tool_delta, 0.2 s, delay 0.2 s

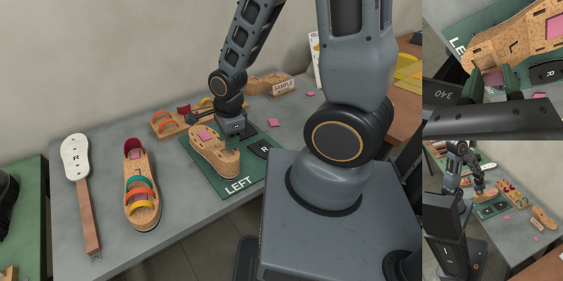R 30 433 494, 1 100 1, -32 0 95, 33. Base. Camera 555, -3 66 75, 100 5 0

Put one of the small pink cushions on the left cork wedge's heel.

R520485505500501481498 B500500500
